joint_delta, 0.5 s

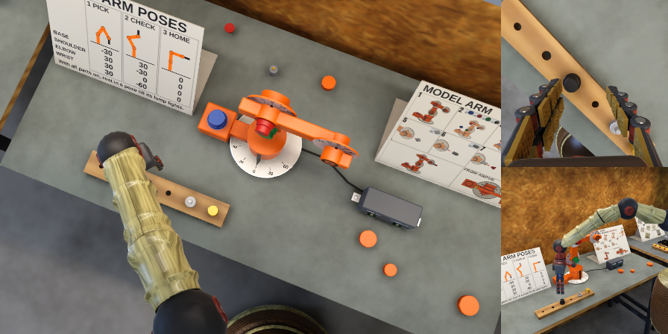R joints -51 45 20 62 0 52 2, 504 576 119, 1 1 -100, 75 -66 0, 58. Torso joints 266. Base. Camera 405 253 1417, 16 6 -99, 36 -93 0

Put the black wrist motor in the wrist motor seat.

R484514510500508480502500 B500500500
